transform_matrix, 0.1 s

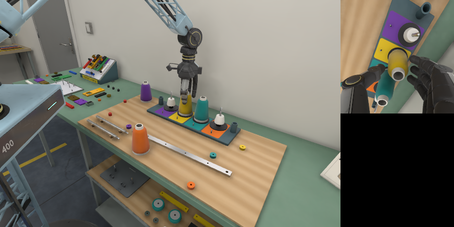R 646 468 124, 1 0 -100, 29 96 0, 67, tips 0 -44 176, 30 40 178, 0 46 178, -30 40 178. Base. Camera 531 -416 526, 3 87 -49, 100 -3 2
matrix: -0.956 0.293 0.007 0.646 0.293 0.956 -0.001 0.468 -0.007 0.001 -1.000 0.124; gripper: 0.067; thumb: 0.000 -0.044 0.176; index: 0.030 0.040 0.178; middle: 0.000 0.046 0.178; ring: -0.030 0.040 0.178
base: 0.000 0.000 0.000

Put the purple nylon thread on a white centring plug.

matrix: -0.957 0.289 0.007 0.641 0.289 0.957 -0.001 0.471 -0.007 0.001 -1.000 0.130; thumb: 0.000 -0.045 0.176; index: 0.030 0.043 0.178; middle: 0.000 0.045 0.178; ring: -0.030 0.044 0.178
